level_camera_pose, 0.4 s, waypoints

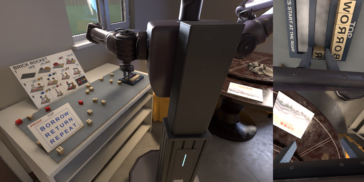R 644 303 922, 0 100 0, -100 0 -3, 110. L -82 535 1040, 0 100 0, 83 0 -56, 31. Base. Camera 582, -1 53 85, 100 1 0
R661576481500600500400500497110 L480634510500600500583500444031 B500500500

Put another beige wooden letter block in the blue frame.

L480632510500600500583500444040
